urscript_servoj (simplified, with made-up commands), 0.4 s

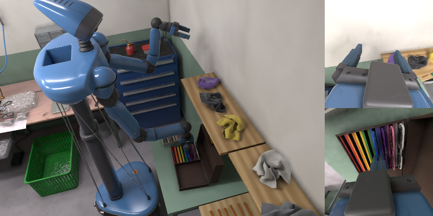R joints -4 12 73 0 -85 -78, 502 -184 78, 0 0 -100, 99 -14 0, 4. L joints 13 52 116 31 -102 -7, 676 234 743, 87 -32 -37, -35 -94 0, 94. Torso joints 801. Base. Camera 167 -1257 1463, 13 74 -66, 96 -26 -9
right: servoj([-0.0760, 0.2047, 1.2745, -0.0025, -1.4777, -1.3572])
right: rq_move(244)
left: servoj([0.2218, 0.9151, 2.0200, 0.5421, -1.7771, -0.1143])
left: rq_move(0)
set_torso([0.801])
set_base([0.000, 0.000, 0.0000])

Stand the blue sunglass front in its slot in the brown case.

right: servoj([-0.0764, 0.2096, 1.2405, -0.0024, -1.4488, -1.3567])
right: rq_move(242)
set_base([0.000, 0.000, -0.0001])
